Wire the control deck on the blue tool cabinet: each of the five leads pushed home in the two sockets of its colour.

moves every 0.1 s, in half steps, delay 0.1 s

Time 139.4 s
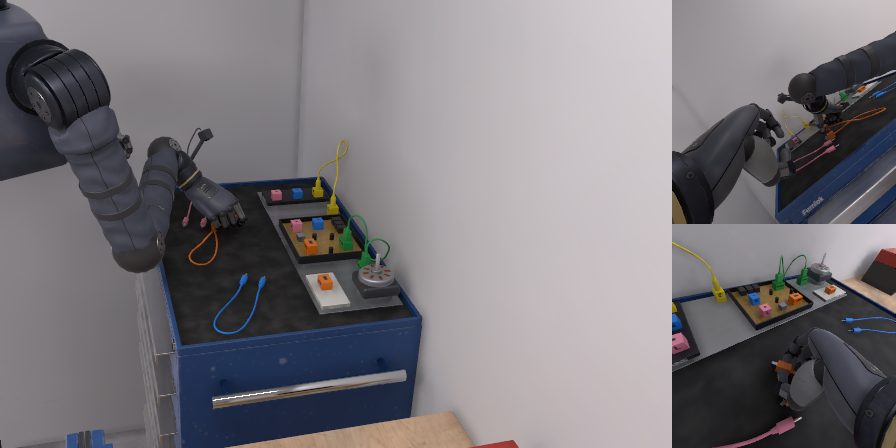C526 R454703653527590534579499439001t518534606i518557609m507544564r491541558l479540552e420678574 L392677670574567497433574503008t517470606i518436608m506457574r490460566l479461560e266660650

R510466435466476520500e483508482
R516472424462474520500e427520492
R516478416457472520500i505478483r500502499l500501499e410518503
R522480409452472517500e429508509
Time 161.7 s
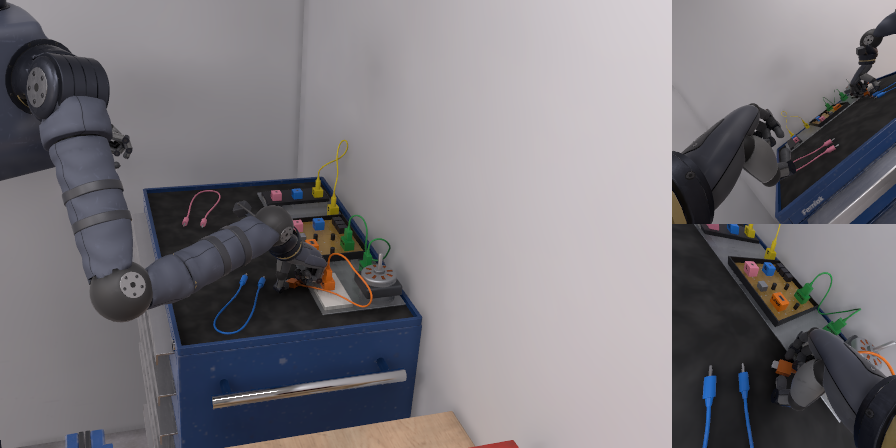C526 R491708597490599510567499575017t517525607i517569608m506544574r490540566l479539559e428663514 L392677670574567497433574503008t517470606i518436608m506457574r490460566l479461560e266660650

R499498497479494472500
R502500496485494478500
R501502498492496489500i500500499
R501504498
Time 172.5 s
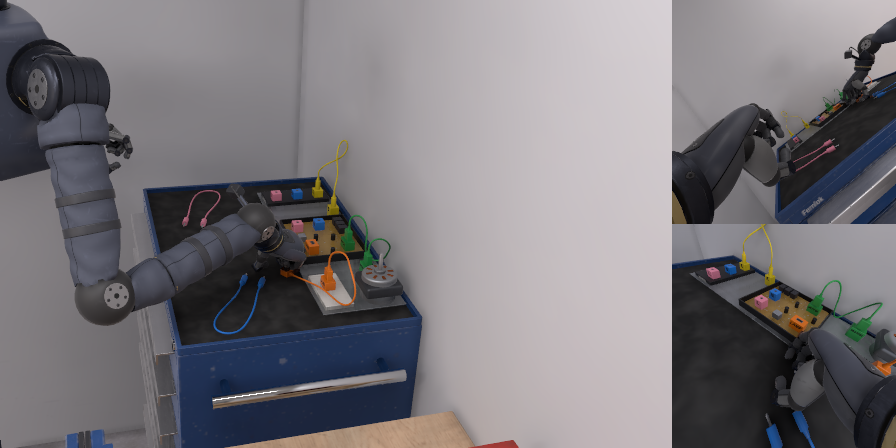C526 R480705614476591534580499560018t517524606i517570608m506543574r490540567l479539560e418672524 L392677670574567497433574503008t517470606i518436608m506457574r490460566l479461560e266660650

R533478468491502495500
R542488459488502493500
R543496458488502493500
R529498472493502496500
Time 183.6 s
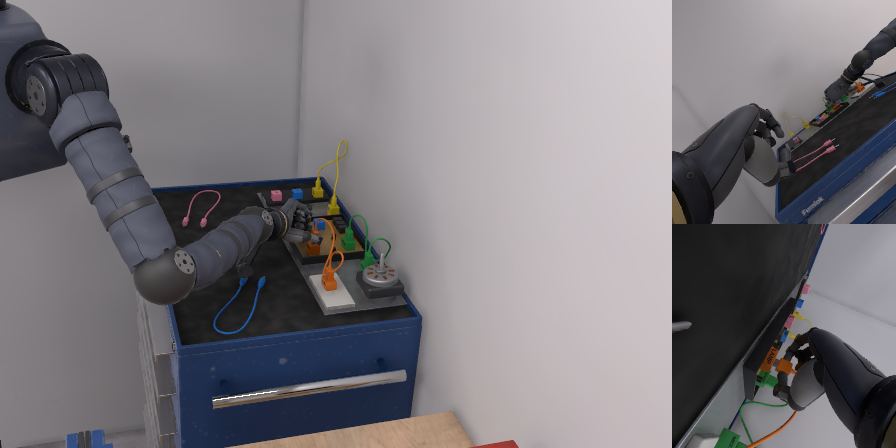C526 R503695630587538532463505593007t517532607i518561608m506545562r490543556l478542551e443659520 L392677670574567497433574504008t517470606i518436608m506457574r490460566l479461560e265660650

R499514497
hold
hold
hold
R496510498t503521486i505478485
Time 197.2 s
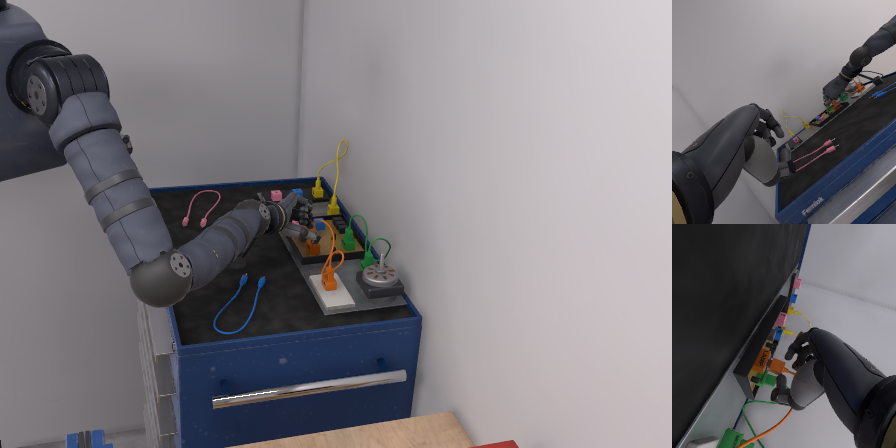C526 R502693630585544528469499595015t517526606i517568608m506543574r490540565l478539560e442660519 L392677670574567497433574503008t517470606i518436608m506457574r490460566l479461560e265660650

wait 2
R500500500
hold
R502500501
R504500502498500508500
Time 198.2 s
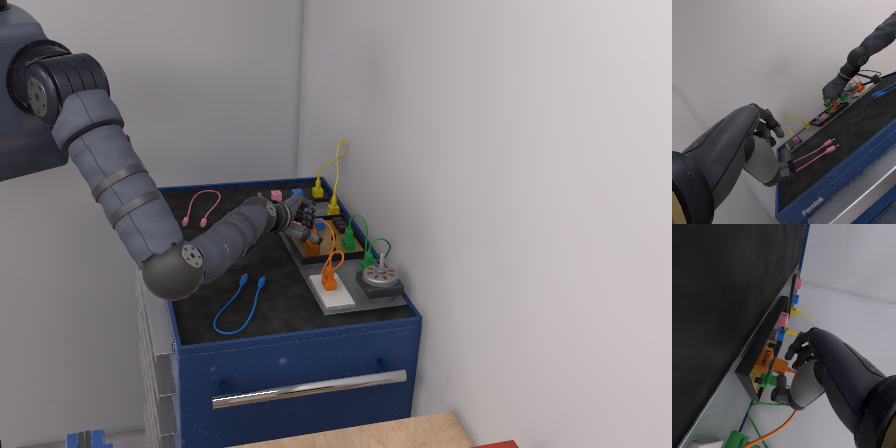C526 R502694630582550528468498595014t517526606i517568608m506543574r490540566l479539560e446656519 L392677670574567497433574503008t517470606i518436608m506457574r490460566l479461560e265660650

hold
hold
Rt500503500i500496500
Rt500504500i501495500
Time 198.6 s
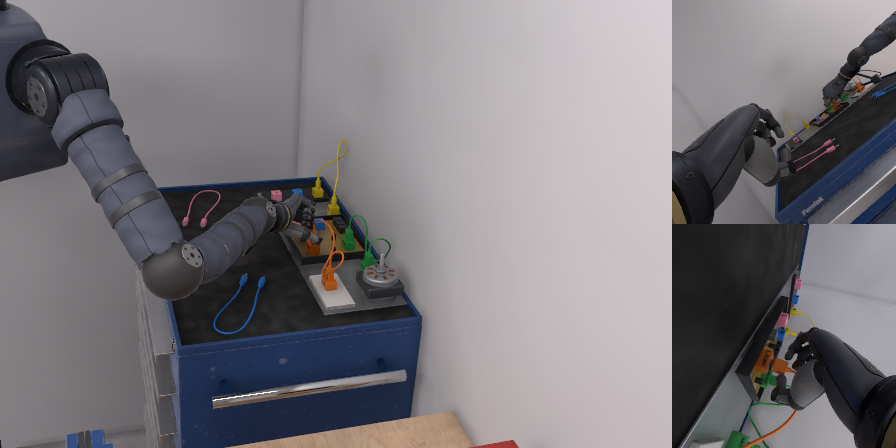C526 R502694630582550528468498595014t517526606i517567608m506543574r490540566l479539560e446656519 L392677670574567497433574503008t517470606i518436608m506457574r490460566l479461560e265660650

Rt500504500i501495500
Rt500503500i501495500
Rt500497500i500495500
Rt500501499i500497499
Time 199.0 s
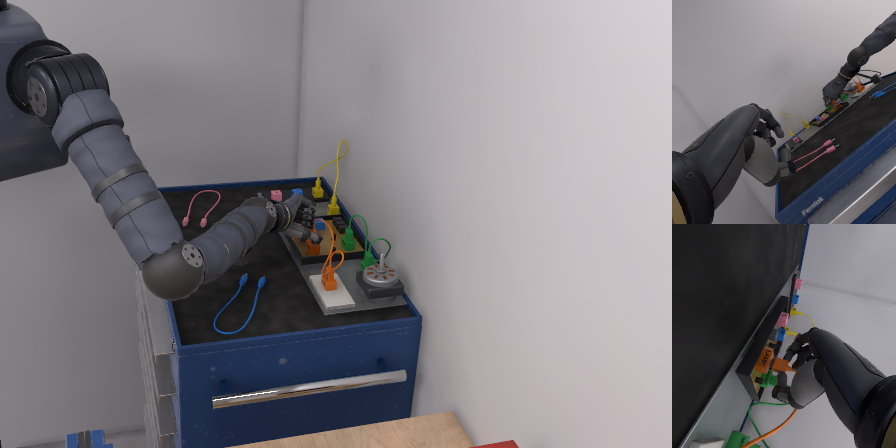C526 R502694630582550528468498595008t517530607i518562608m506543574r490540566l479539560e446656519 L392677670574567497433574503008t517470606i518436608m506457574r490460566l479461560e265660650

Rt501508497i502492496m500500498r500500498l500500498
Rt501515494i502488493m500500497r500500497l501500497
R500500500t501515493i502486492m500500497
Rt502516492i503485491m500500497r500500497l501501497
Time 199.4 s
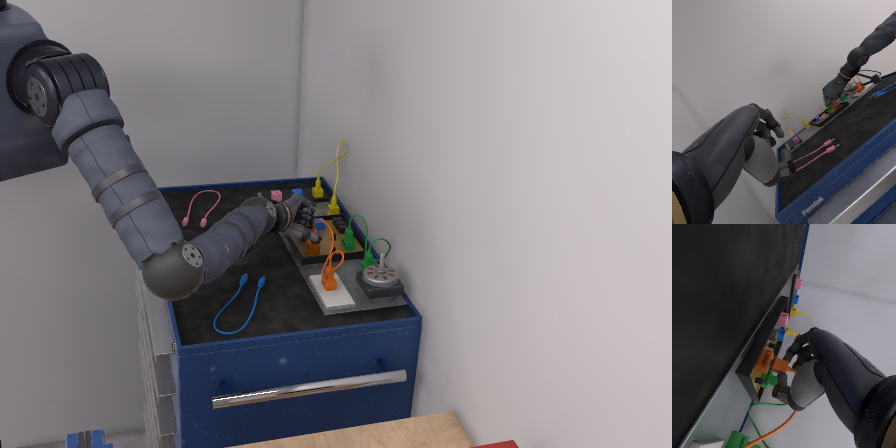C526 R502694630582550528468498595007t517530606i518561608m506543572r490540563l479539558e446656519 L392677670574567497433574503008t517470606i518436608m506457574r490460566l479461560e265660650

Rm500500497r500500497
Rm500500497l500500498
Ri503484491m500500497r500500497l500500498
Rt502519490i504481489m500500497l500500498
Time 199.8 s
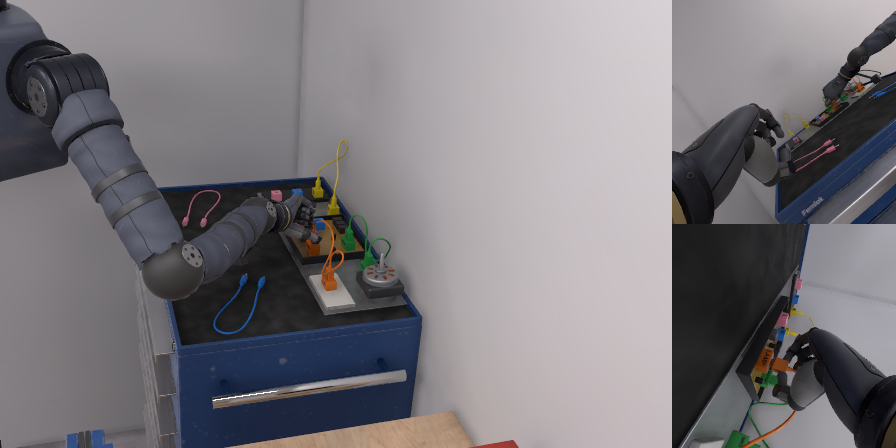C526 R502694629582550528468498595006t518531607i518561608m506543568r490540560l479540555e447656519 L392677670574567497433574504008t517470606i518436608m506457574r490460566l479461560e265660650

R499502502497500501500t503527483i505474480m500500497r500501498l500501498
R500502500496500500500t503528481i504472478r500501498l500501498
R500504500t505529480i506471477m500501498
R501508498503500499500t505529480r499501499
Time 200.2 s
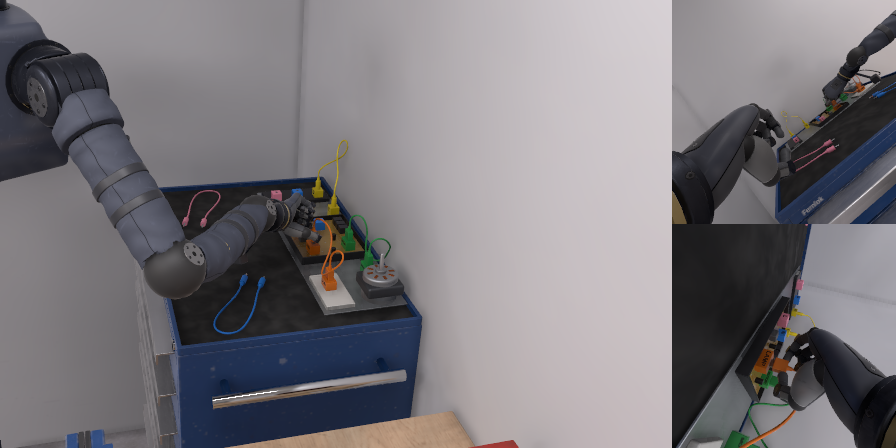C526 R502694630582551527468500595006t517532607i518561609m506544565r490541557l478541552e447655520 L392677670574567497433574503008t517470606i518436608m506457574r490460566l479461560e265660650

R501512498m500501498r499501499l500501499
R501514498504502502500
R502516496
R502518496503500504500
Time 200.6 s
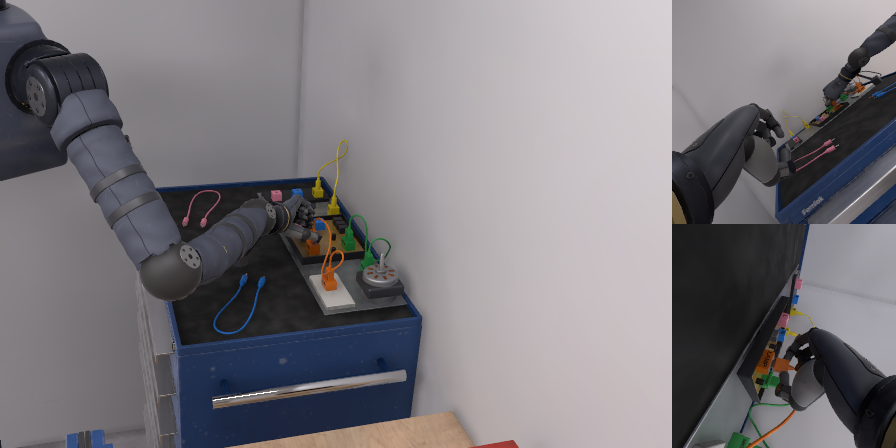C526 R502695630582550529469497595006t515533606i518562609m506545562r490542556l478542551e446657520 L392677670574567497433574503008t517470606i518436608m506457574r490460566l479461560e265660650

R500518496
hold
hold
hold
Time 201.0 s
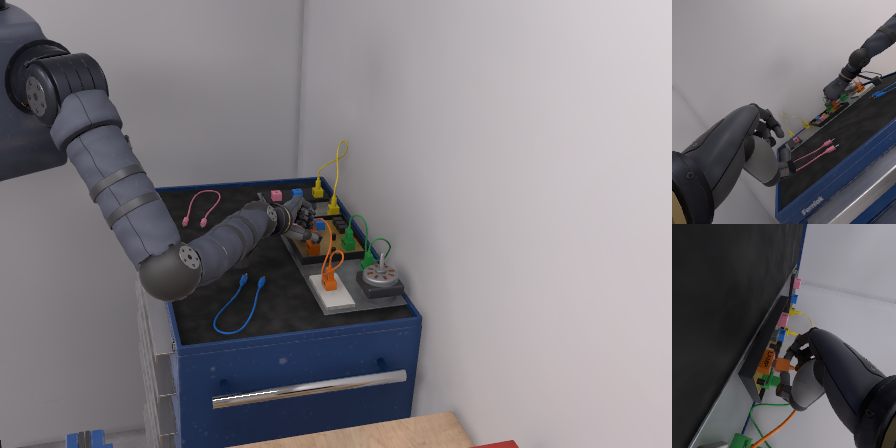C526 R503695630582550530468495595005t514534606i518562609m506545562r490542556l478542551e446657520 L392677670574567497433574503008t517470606i518436608m506457574r490460566l479461560e265660650

hold
R500516496504500502500
R501516494507500504500
R499516493509500505500
R501516494509500505500t508526482i508470476r500501499
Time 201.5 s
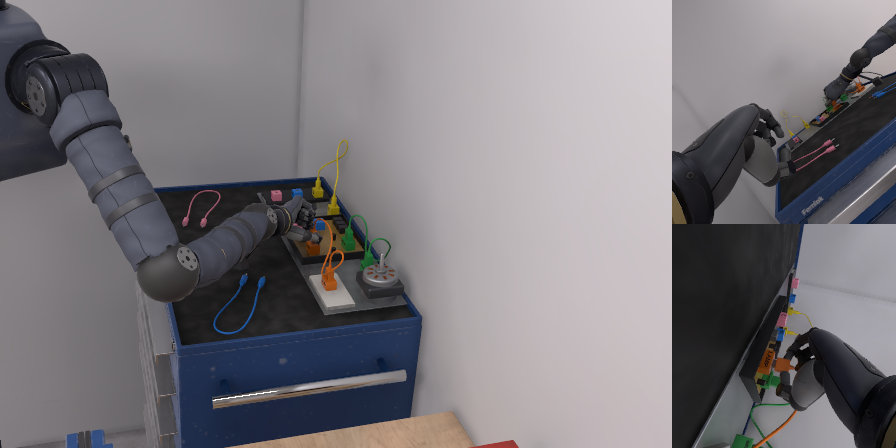C526 R503695630581550531468492595005t514534606i518563609m506545562r490542556l478542551e445657519 L392677670574567497433574503008t517470606i518436608m506457574r490460566l479461560e266660650

R500518496
R500520496501500503500
R499522497
hold
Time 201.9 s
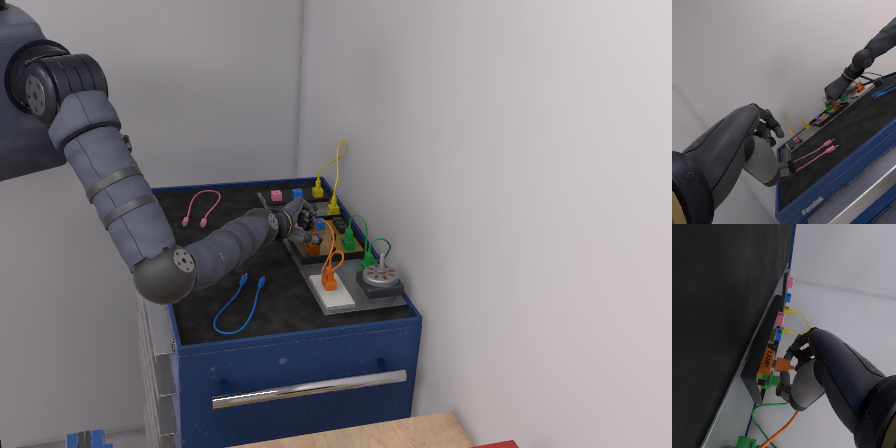C526 R503695629580549534468487594005t514534606i518563609m506545562r490543556l478542551e444657519 L391677670574567497433574504008t517470606i518436608m506457574r490460566l479461560e265660650

hold
Rt507527481i507470477
hold
hold
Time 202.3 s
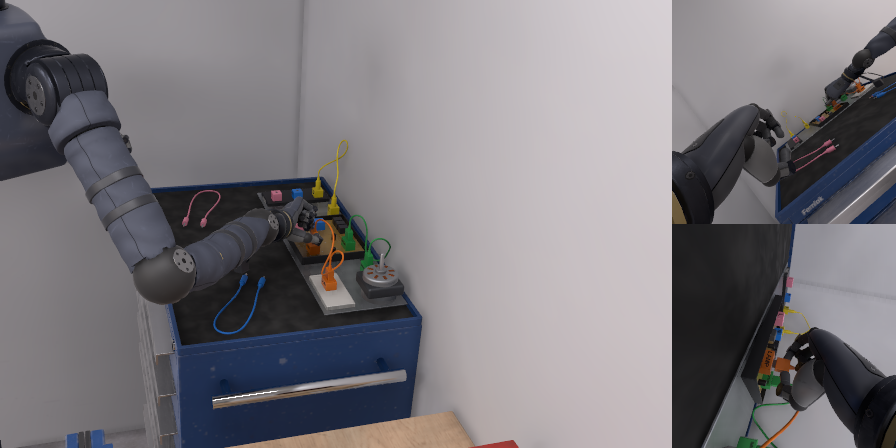C526 R503695629580549534468487594005t514534605i518563609m506545562r490543556l478542551e444658519 L391677670574567497433574504008t517470606i518436608m506457574r490460566l479461560e266660650

hold
R499522497
R499524497
hold
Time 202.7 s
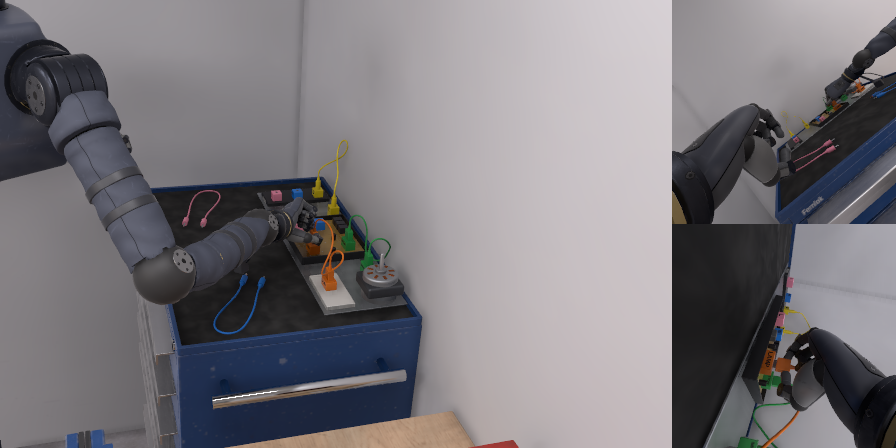C526 R503695629580549534468487594005t513534605i518563609m506545562r490543556l478542551e444658519 L391677670574567497433574503008t517470606i518436608m506457574r490460566l479461560e265660650

R500524496
hold
hold
hold
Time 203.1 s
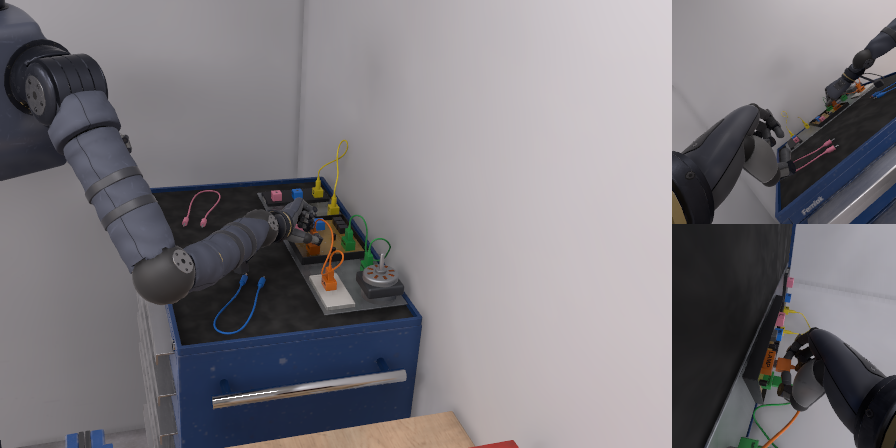C526 R503695629580549534468486594005t513535605i518563609m506545562r490543556l478542551e443658519 L391677670574567497433574504008t517470606i518436608m506457574r490460566l479461560e265660650

R500528496501500503500
R500532496503500504500
hold
R499530497499500502500
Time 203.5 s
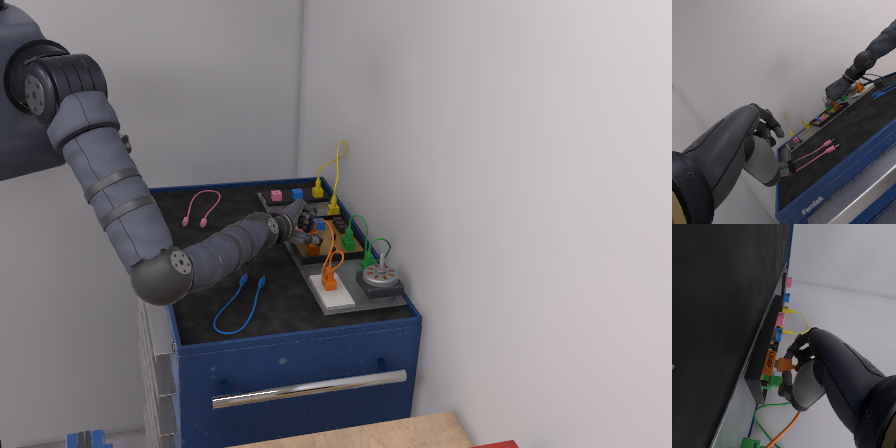C526 R503696629580549535468484594004t511535604i517564609m506545562r490543556l478542551e443658519 L391677670574567497433574504008t517470606i518436608m506457574r490460566l479461560e265660650

hold
hold
hold
R498532495500500504500
R498534495503500504500
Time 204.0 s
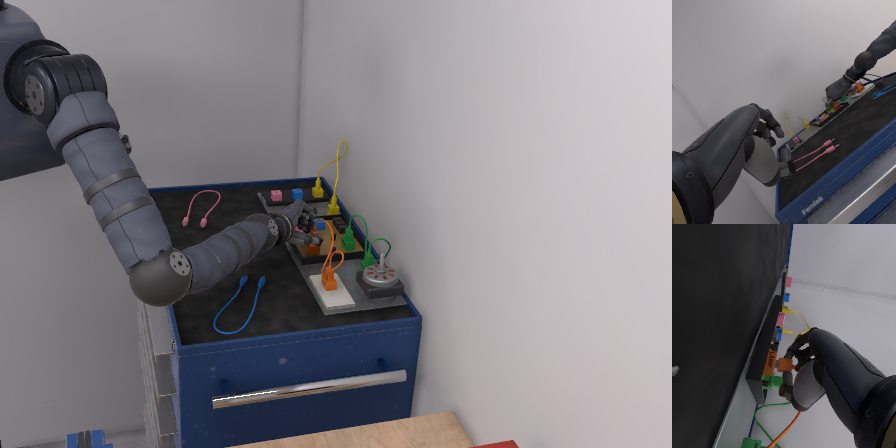C526 R503696629580548536468483593004t511535604i517564609m506545562r490543556l478542551e442659519 L391677670574567497433574504008t517470606i518436608m506457574r490460566l479461560e266660650

R498536495503500504500
R498534495
hold
hold
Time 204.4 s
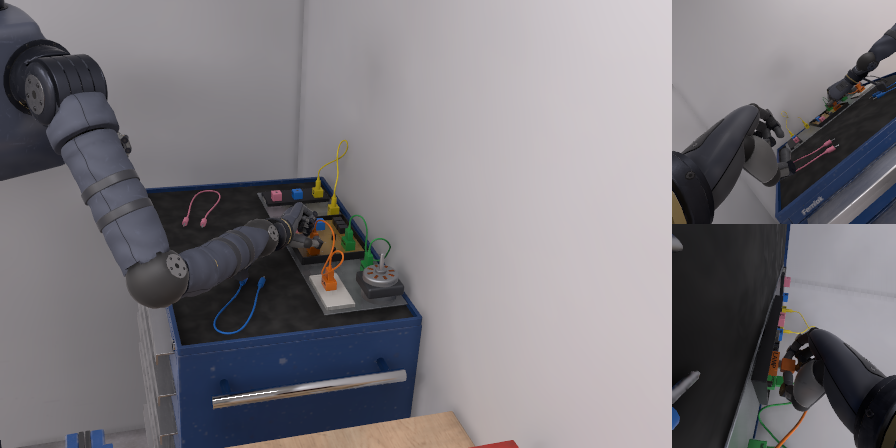C526 R503698629579548537469480593004t510536604i517564609m506545562r490543556l478542551e441660519 L391677670574567497433574504008t517470606i518436608m506457574r490460566l479461560e265660650

hold
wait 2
R499520497492500502500
R500512500488500501500
R500506500487500500500
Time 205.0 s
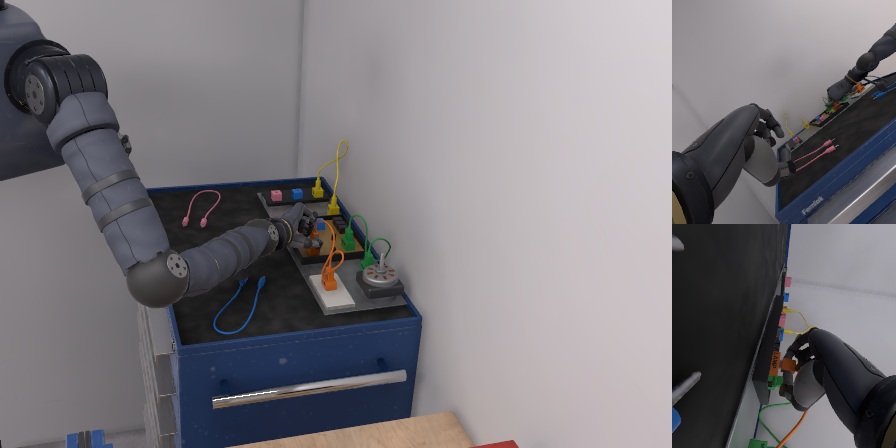C526 R503698629579549536469482593004t511536604i518564609m506545562r490543556l478542551e442659519 L391677670574567497433574503008t517470606i518436608m506457574r490460566l479461560e265660650

R500502500488500501500
R498502499494500499500
hold
R498504499
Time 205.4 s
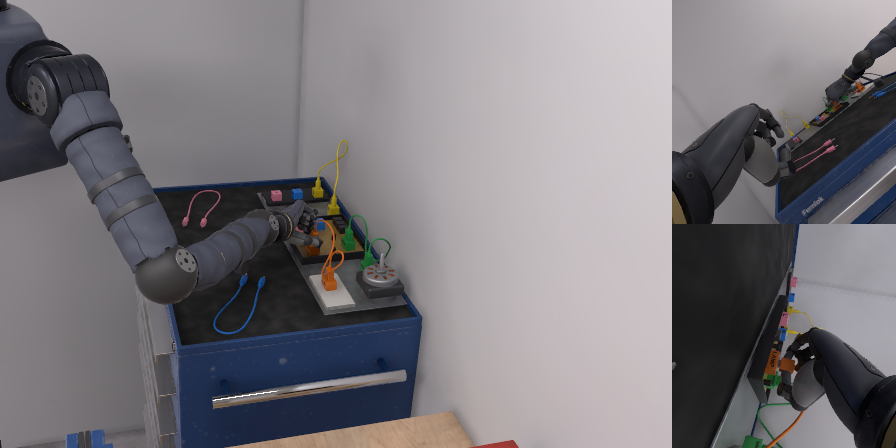C526 R503697629580551532469488595004t513535605i518563609m506545562r490543556l478542551e444658519 L392677670574567497433574503008t517470606i518436608m506457574r490460566l479461560e265660650

hold
Rt506520488i505475485
Rt502507496i502490496
Rt500499500i500501500
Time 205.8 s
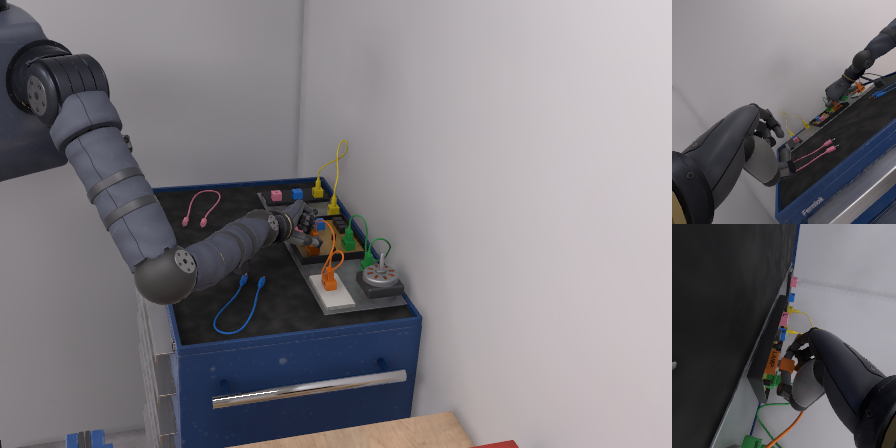C526 R503697629580551532469489594005t514535605i518563609m506545562r490543556l478542551e444658519 L392677670574567497433574503008t517470606i518436608m506457574r490460566l479461560e265660650

Rt500498500i500502500
Rt500496501i499503499
Rt500496500i500503499
Ri500503500
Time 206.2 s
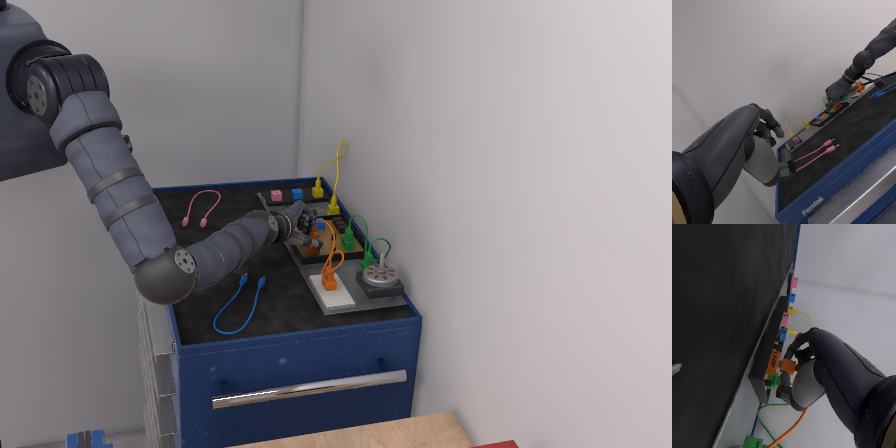C526 R503697629580551532469489594009t513531606i518566609m506545562r490543556l478542551e444658519 L392677670574567497433574503008t517470606i518436608m506457574r490460566l479461560e265660650

Rt501498500i500501500m500499503r500499502l500499501
Rt502499501i500499500m500499505r500500503
Rt503499501m500498507r500499503l501498505
R500498500i500499499m500500506r500498506l501499503
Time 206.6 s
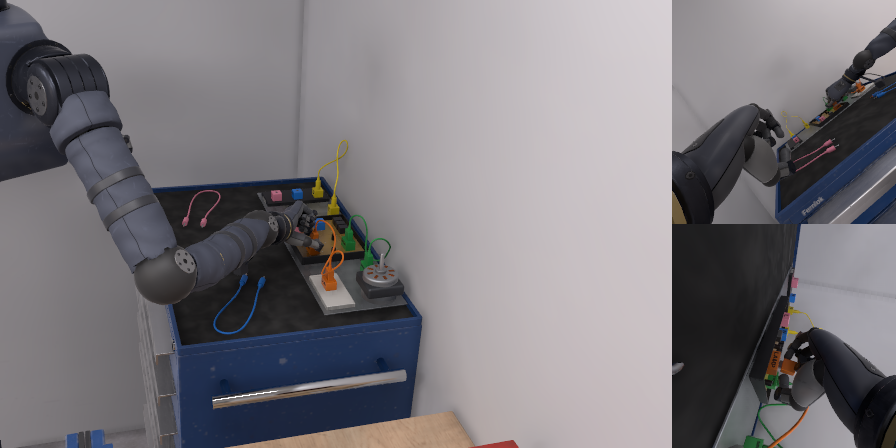C526 R503697629580551532469489594012t515529606i518567609m506544566r490542558l478541552e444658519 L392677670574567497433574503008t517470606i518436608m506457574r490460566l479461560e265660650

R499490502496500500500m500500502l500499502
R498482504491500500500m500501503r500499504l500500502
R497478505489500499500t501499500m500500503
R498478504489500499500m500500503r500500502e512490502
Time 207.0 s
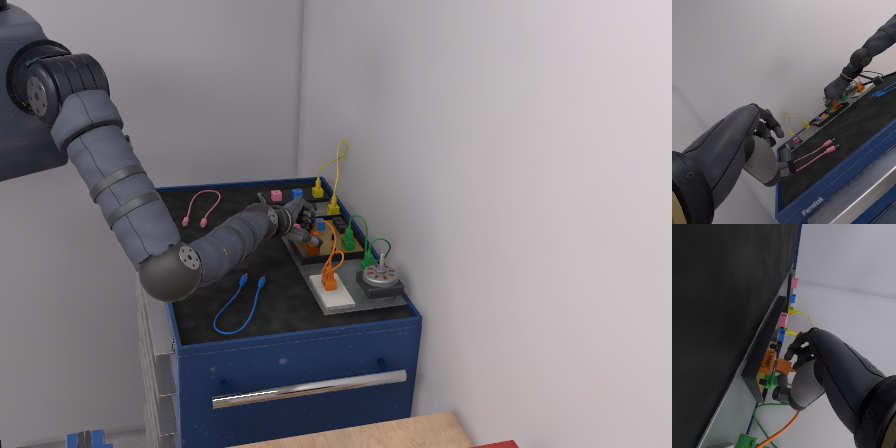C526 R502695629580552530469493595012t516528606i518567608m506543571r490540563l478540556e445656519 L392677670574567497433574503008t517470606i518436608m506457574r490460566l479461560e265660650

R499486502m500500502r500500502l500500502e505496503
Re502500501
hold
Rl501500501
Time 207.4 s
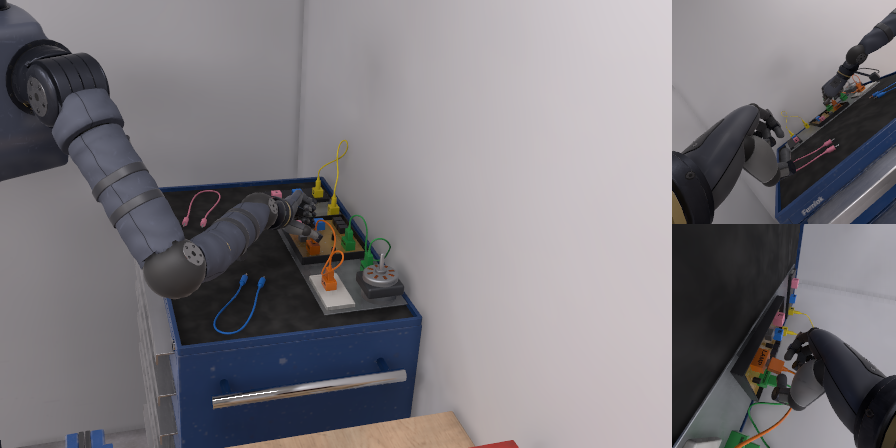C526 R502693629580553528469497595013t517527606i518567608m506543574r490540566l478540558e447655519 L392677670574567497433574503008t517470606i518436608m506457574r490460566l479461560e266660650

hold
R502502501
R504502502l500499501
hold
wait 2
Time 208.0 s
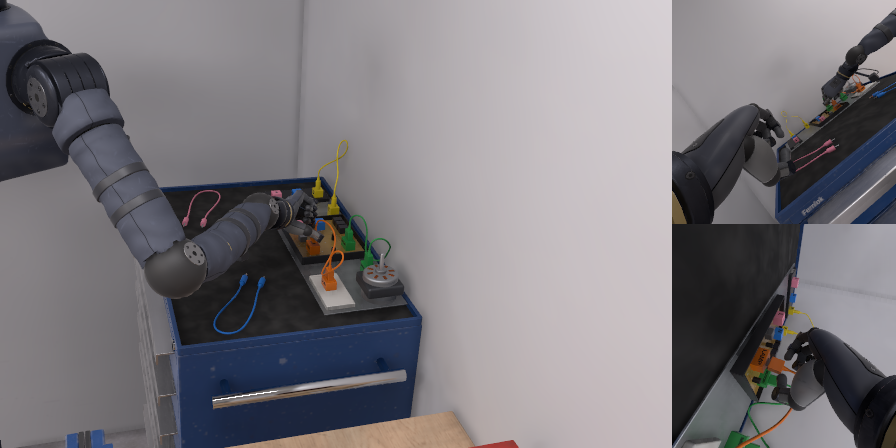C526 R503693630580553528469496595013t517527606i518567608m506543574r490540566l478539560e447655519 L392677670574567497433574503008t517470606i518436608m506457574r490460566l479461560e265660650

Rt500505500i500495500
hold
Ri500495500
Rt501497500i501495500
Rt501500499i501497499
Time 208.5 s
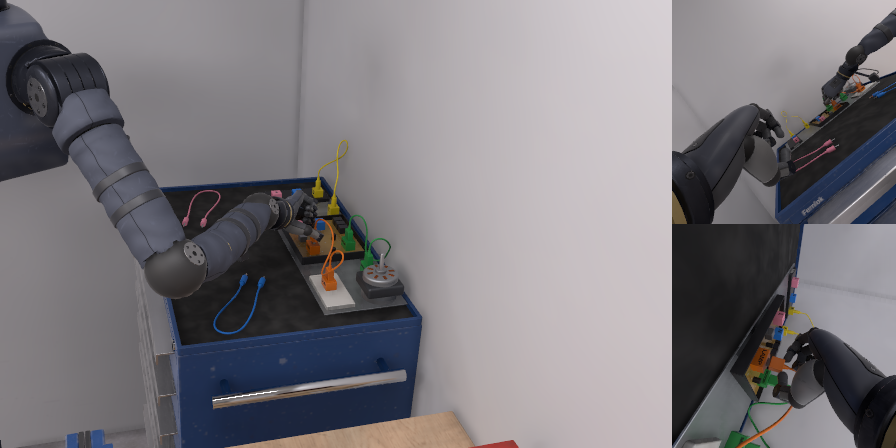C526 R503693630580553528469496595007t517531606i518563608m506543574r490540566l478539560e447655519 L392677670574567497433574503008t517470606i518436608m506457574r490460566l479461560e265660650

Rt501506497i501493496m500500498r500501498l501501498
Rt501514494i502490494m500500497r500500497
Rt501514493i502489493m500500497r500500497l501501497
Rt501509495i502492495m500500497r500500497
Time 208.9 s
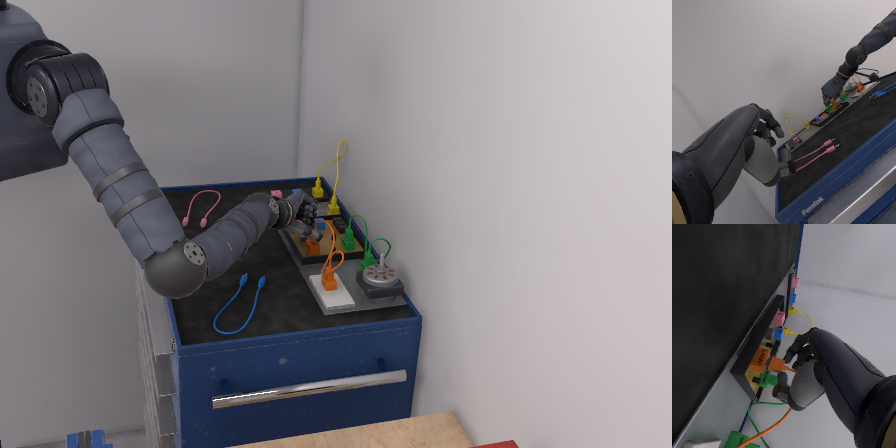C526 R503693630580553528469497595007t517531606i518561608m506544572r490541564l479539558e447655519 L392677670574567497433574503008t517470606i518436608m506457574r490460566l479461560e265660650

Rt501505497i501494497m500500497r500500497l500500498
Rm500500497r500500497l500500498
Rm500500497r500500497l500500498
Rm500500497l500501498
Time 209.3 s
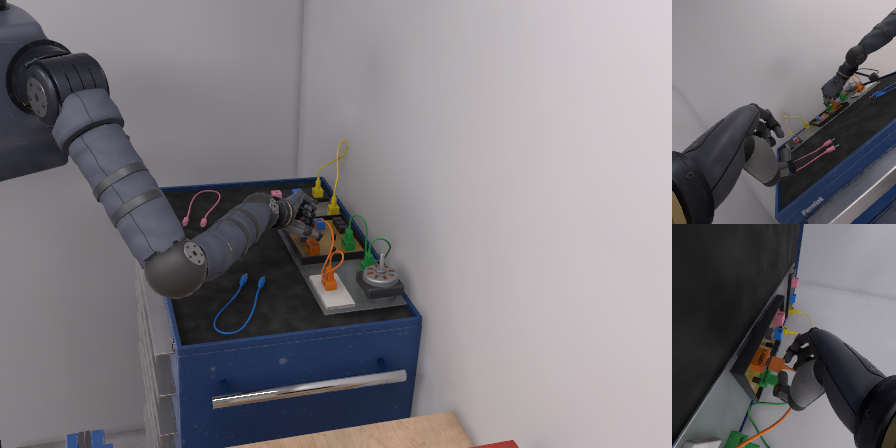C526 R503693630580553528469497595006t517532606i518562608m506544568r490540561l479540555e447655519 L392677670574567497433574503008t517470606i518436608m506457574r490460566l479461560e265660650

Rt501507496i501492495m500500497r500501497l500501498
R497502501t501509496i502490495m500500497l500501498
R498504499t501507496i502491495m500501498l500501498
R499508497504500502500t502509496i502490495r500501499
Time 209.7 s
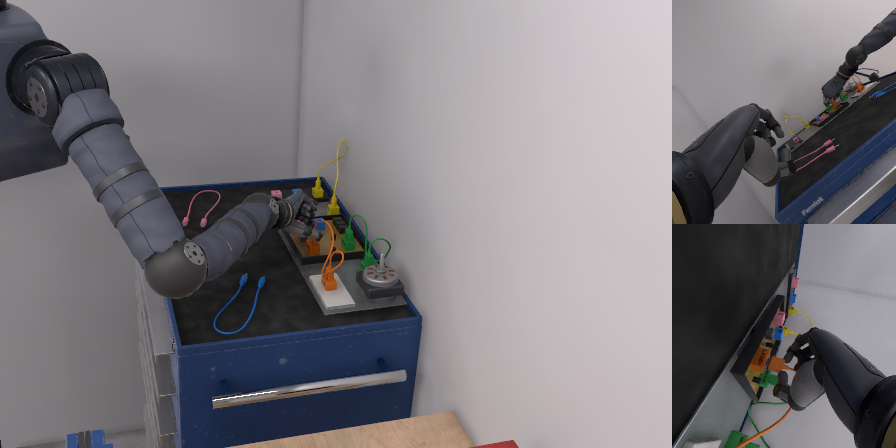C526 R503693630580553528469497595006t517532606i518562608m506544564r490541557l478541552e447655519 L392677670574567497433574503008t517470606i518436608m506457574r490460566l479461560e265660650

R499512497506500501500t502511494i502488493m500501499
R500514496505500503500t503513493i503486492r499501499
R500518496505500503500t503515492i503484490r499501499
R501522494504502502500t504517490i504481488
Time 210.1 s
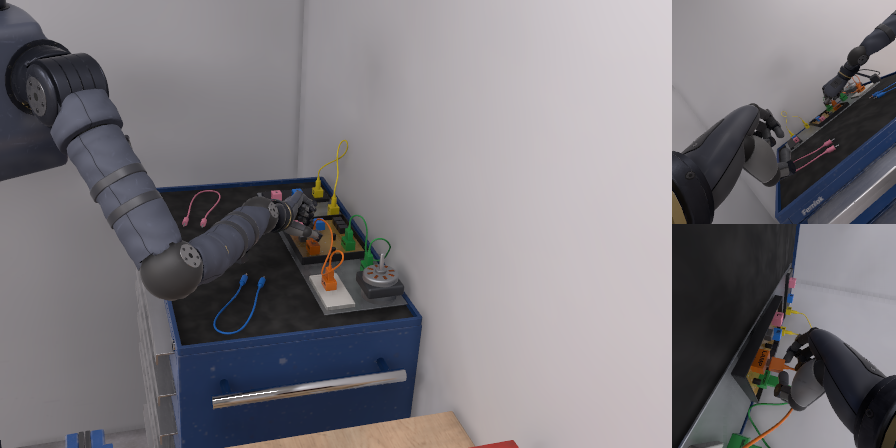C526 R502693630580552531469492595007t516532606i518562608m506545563r490542556l478542551e446656519 L392677670574567497433574503008t517470606i518436608m506457574r490460566l479461560e265660650

R498520495t504519489i500480486
R502514496501500503500r500501500
Rt505519489i503479486
hold
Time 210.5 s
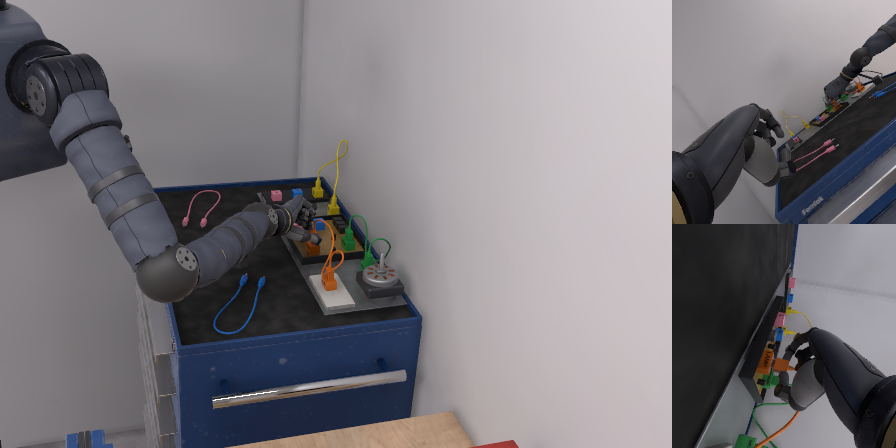C526 R502695629579552532469490595007t516532606i520562608m506545563r490543556l478542551e445657519 L392677670574567497433574503008t517470606i518436608m506457574r490460566l479461560e265660650

R501510498
hold
hold
R500506500t502510495i501489494
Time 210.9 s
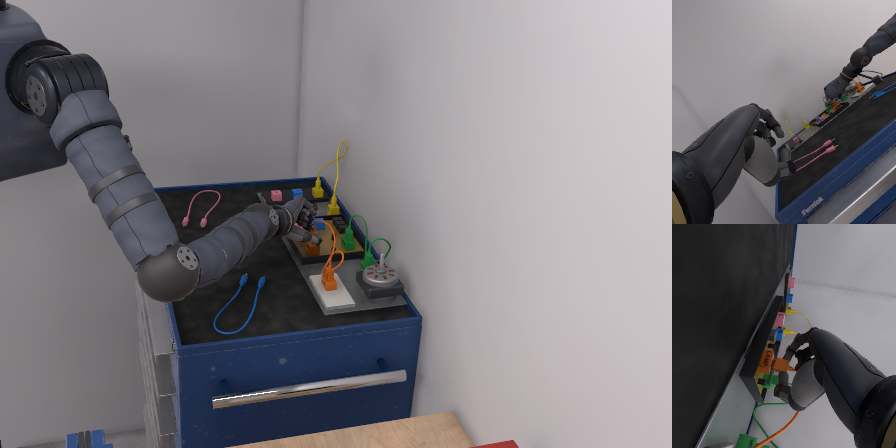C526 R502695629579552532469490595007t516532606i519562608m506545563r490543556l478542551e445656518 L392677670574567497433574504008t517470606i518436608m506457574r490460566l479461560e265660650

R499504502t499500500i500499500
R499502502t500498500i500501500
R501500503t501497500i501503500
R502494501t501496501i500503500
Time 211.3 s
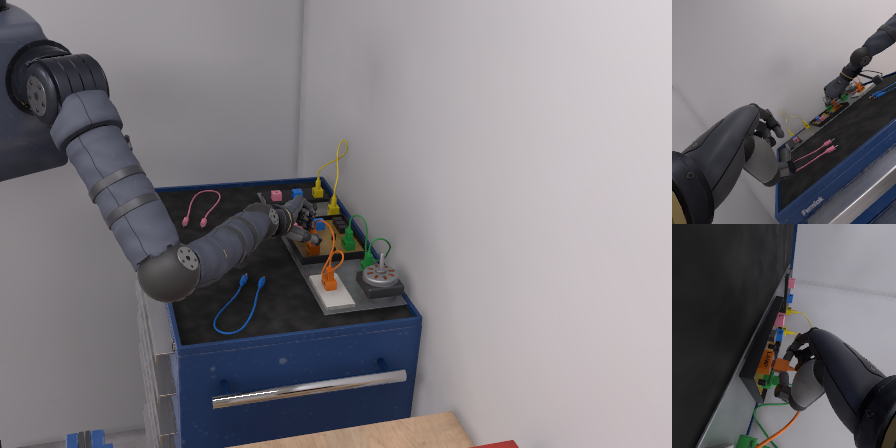C526 R502695629579553531469490595008t515531606i518563608m506545563r490543556l478542551e445656518 L392677670574567497433574503008t517470606i518436608m506457574r490460566l479461560e265660650

R502486501502500501500t500497500
R502482501501500503500t500499500m500499502r500499502l500499501
R502484501t501500500m500499506r500498503l501498503
R500490500501498503500i499500500r500497504l501497504
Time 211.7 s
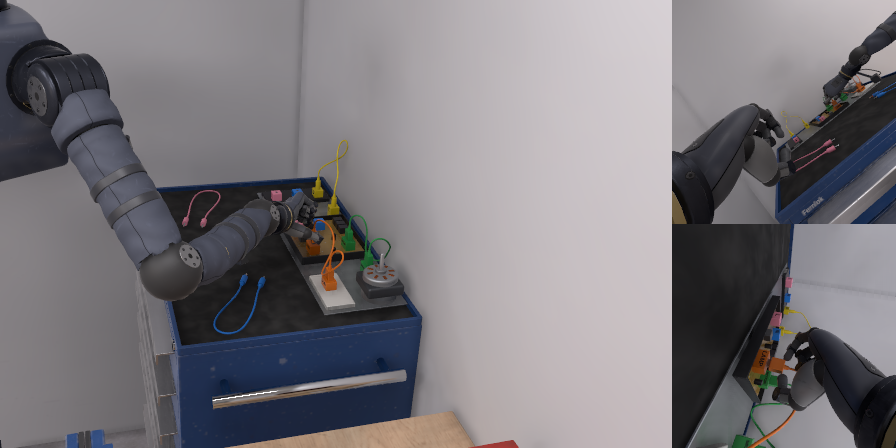C526 R503692629578553532469489595013t516528606i518566608m506545563r490543557l478541551e446655518 L392677670574567497433574503008t517470606i518436608m506457574r490460566l479461560e265660650

Rm500500506r500499506l501499505
R500500500500500500500m500500506
Rr500500504l500500502
Rm500500503l500500502
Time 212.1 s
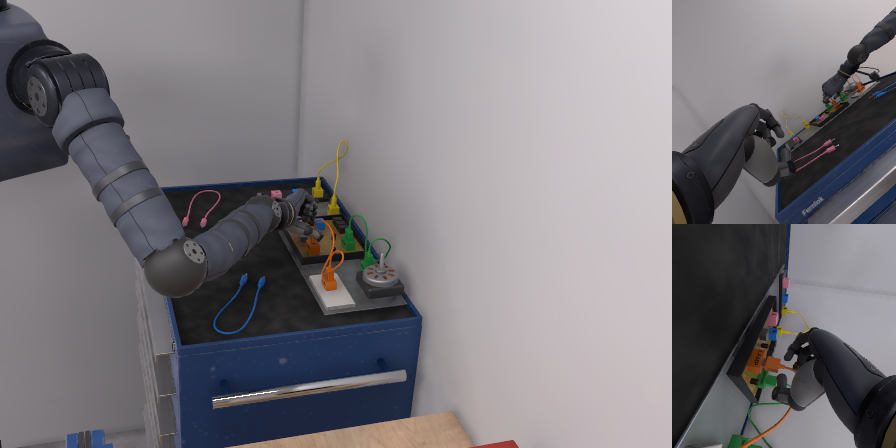C526 R503691629578554532469489594012t517528607i517566608m506544571r490541563l479539557e448654518 L392677670574567497433574503008t517470606i518436608m506457574r490460566l479461560e265660650

Rt501504500i501495500r500500502l500500502
Rt501505500
Ri500494500r500500501
R499500502i500496500
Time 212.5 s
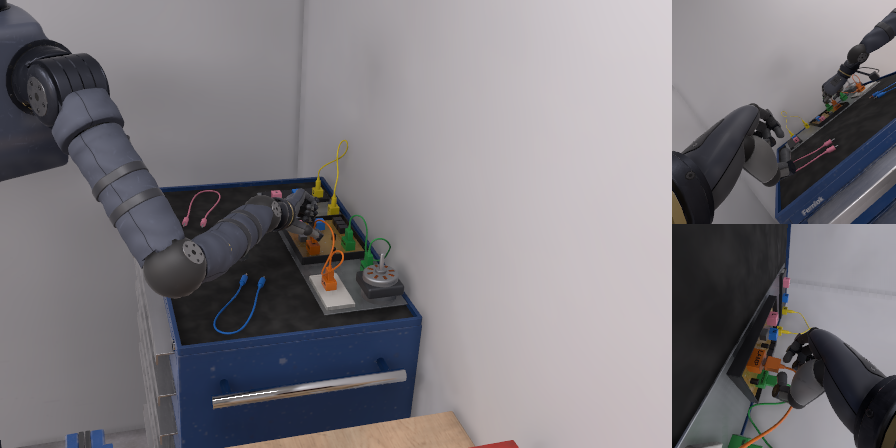C526 R503691629578554532469489594006t518531607i518562608m506544574r490541566l478539559e447654518 L392677670574567497433574503008t517470606i518436608m506457574r490460566l479461560e265660650

Rt500502500
hold
Rt500500498i501497498
Rt501505496i502492495m500500498r500500498l501500498
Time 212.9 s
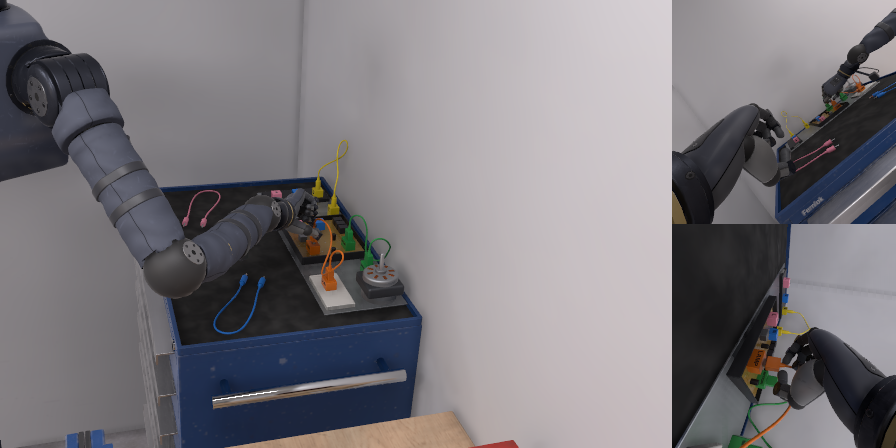C526 R502691630578554532469489594003t518533607i518559608m506544574r490540566l478539559e447654518 L392677670574567497433574503008t517470606i518436608m506457574r490460566l479461560e265660650

Rt501511494i502488493m500500497r500500497
Rt501514493i502487493m500500497r500500497l501500497
Ri502488494m500500497r500500497
Rt501512494i502490495m500500497r500500497l501500498
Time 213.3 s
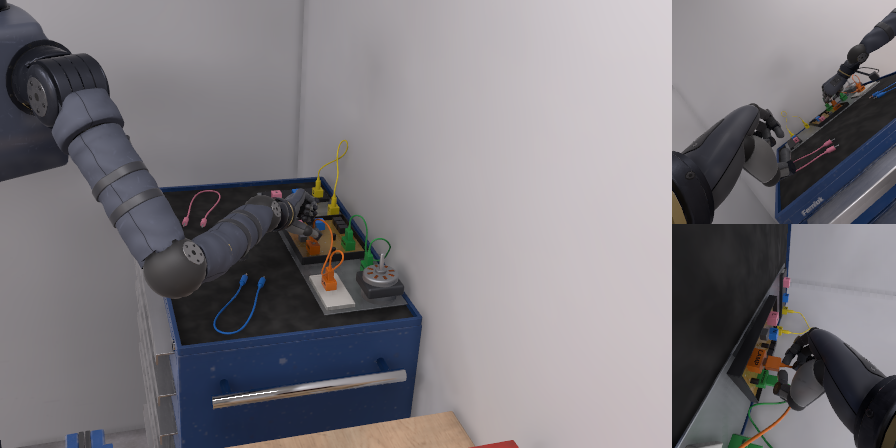C526 R503691629578554532469489594001t518534606i519556607m506544571r490540563l479539557e447654518 L392677670574567497433574504008t517470606i518436608m506457574r490460566l479461560e265660650

Rt500509496i500491496m500500497r500500497l500500498
Rt500507497i499493497m500500497r500500497l500500498
R500504500t500505497i500495498m500500497l500501498
Rt501504497m500500497r500501497l500501498
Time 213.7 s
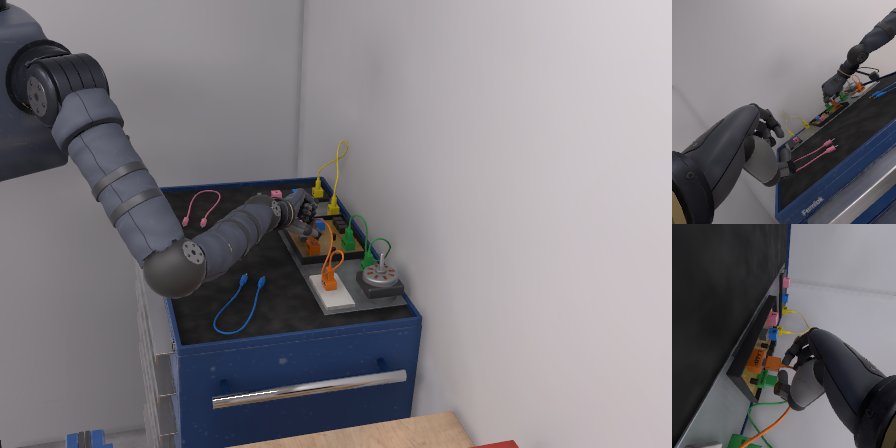C526 R502691629578554532469489594001t517534607i519556608m506544567r490540560l479539554e447654518 L392677670574567497433574504008t517470606i518436608m506457574r490460566l479461560e265660650

R501506503t501504498i501496499m500501498r500501499
Rt501503498i501497499m500501500r500502500l500501500
R500506500i500497499m500500502r500501502l500500502
Rt501502499m500499503r500500502
